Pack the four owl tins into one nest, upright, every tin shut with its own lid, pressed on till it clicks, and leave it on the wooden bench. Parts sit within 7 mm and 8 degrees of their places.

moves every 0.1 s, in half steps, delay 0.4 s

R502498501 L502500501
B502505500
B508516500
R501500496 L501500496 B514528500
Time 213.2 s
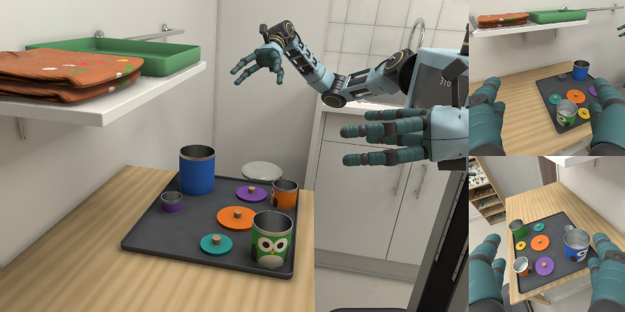C524 R516545503464547419414516548111t519434631i519566631m481566631r481434631e593566567 L547541370417527550553505585112t519566631i519434631m481434631r481566631e643583346

B517532499
B513526500
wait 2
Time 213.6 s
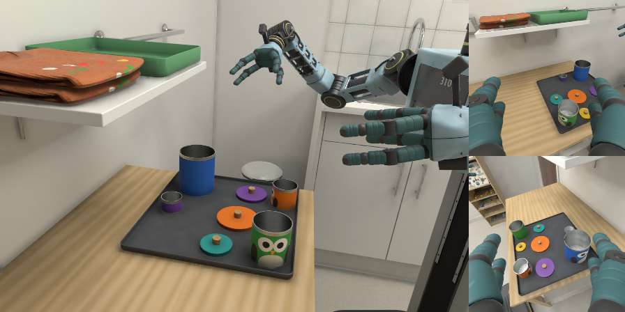C524 R514545498464546419414516548111t519434631i519566631m481566631r481434631e590566561 L545540366417527549553506585112t519566631i519434631m481434631r481566631e640583340

hold
hold
hold
hold
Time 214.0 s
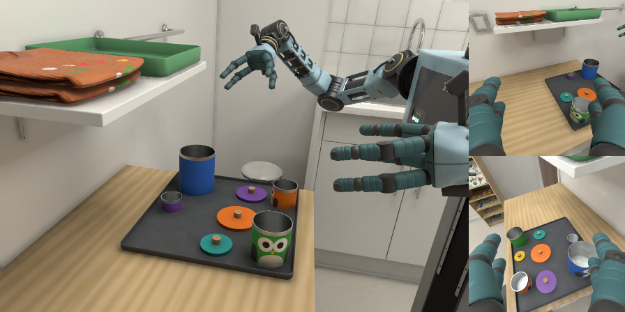C524 R510545489464547419414516548111t519434631i519566631m481566631r481434631e588567554 L541541356418527550553505585112t519566631i519434631m481434631r481566631e637583333

hold
hold
hold
hold
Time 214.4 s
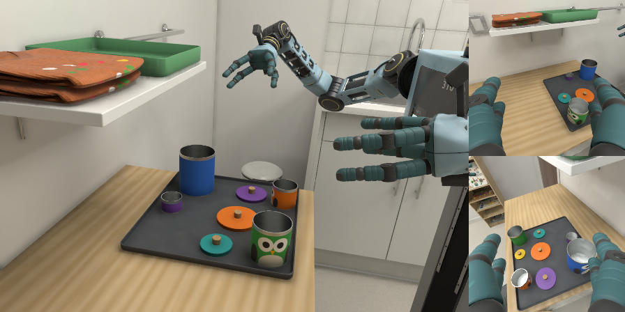C524 R510545490464547419414516548111t519434631i519566631m481566631r481434631e587566554 L541541358418527550553505585112t519566631i519434631m481434631r481566631e637583333

hold
hold
hold
hold
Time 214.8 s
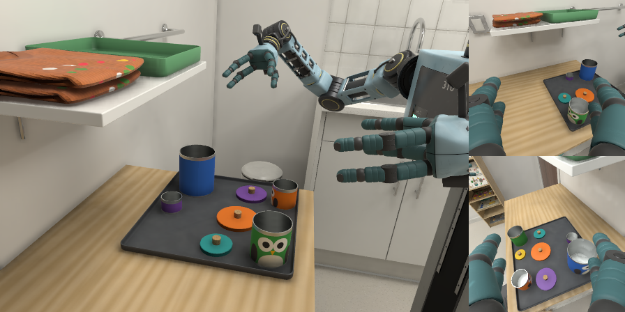C524 R510545490464547419414516548111t519434631i519566631m481566631r481434631e587566554 L542541358418527550553505585112t519566631i519434631m481434631r481566631e637583333

R510506482502500501500t500507500i500493500m500493500r500507500
R517516459504498499500t500512500i500488500m500488500r500512500
R526538431511498497500t500511500
R533558410516496497500t500511499i500489499m500489499r500511499
R537578396522496497500t500511500i500489500m500489500r500511500
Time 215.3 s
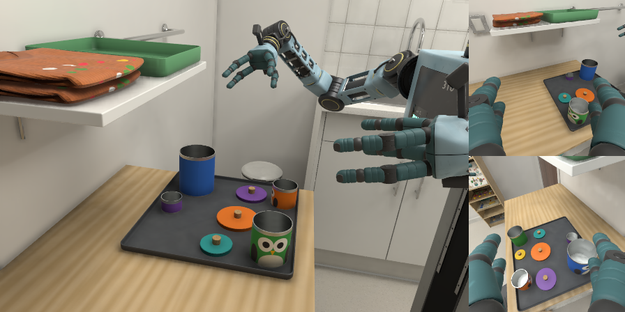C524 R510545490464547419414516548111t519435631i519565631m481565631r481435631e587567554 L541541358418527550553505585112t519566631i519434631m481434631r481566631e637583333

R539590391525494495500t500511500i500489500m500489500r500511500
R539598391527494496500t500512500i500488500m500488500r500512500
R540602393529494495500t500512500i500489500m500489500r500511500
R540606395529494495500t500512500i500489500m500489500r500511500
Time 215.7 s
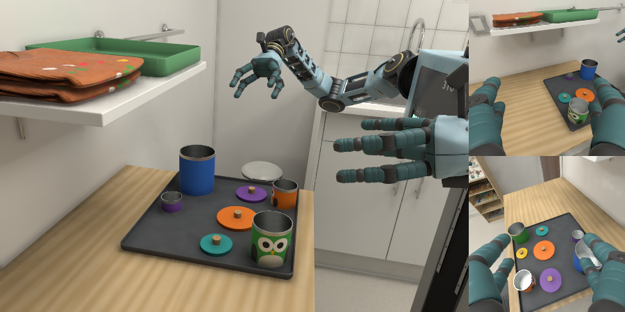C524 R515553478466553423413514548084t519451631i519551631m481551631r481449631e587568553 L541541358417527550553505585112t519566631i519434631m481434631r481566631e637583333

R539608397531494495500t500512500i500488500m500488500r500512500e460534441
R537608398531492495500t500512500i500488500m500488500r500512500
R537610398529492495500t500505500i500488500m500488500r500512500
R536610400528494496500t500505500i500495500m500495500r500505500
